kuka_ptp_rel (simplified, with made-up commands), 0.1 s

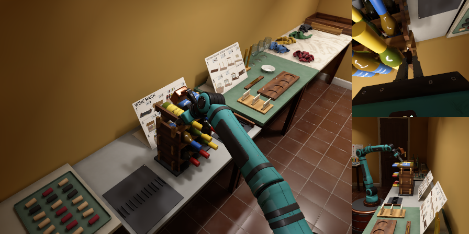R joints 21 -22 106 20 59 -31, 546 -118 374, 66 6 -75, -9 100 0, 13. Base. Camera -64 462 1085, 57 -52 -64, -66 -75 1

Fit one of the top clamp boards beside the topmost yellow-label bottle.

GRIP(0.0)
